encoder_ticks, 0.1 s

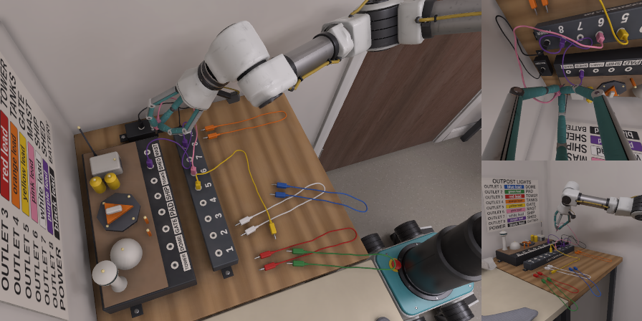R joints 44 45 -40 88 30 -77 -24, 747 -457 157, 53 -24 -81, 59 79 16, 4, tips 0 -12 198, 2 1 198, -9 5 199. Torso joints 422. Base. Camera 756 39 802, -20 -47 -86, -95 32 5
2549,2556,1594,3049,2392,1170,1776,4,0,-12,198,2,1,198,-9,5,199,422,0,0,2048

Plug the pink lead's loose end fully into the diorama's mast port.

2612,2576,1515,2998,2458,1241,1471,0,-1,1,193,-3,-2,196,6,-11,191,422,0,0,2048
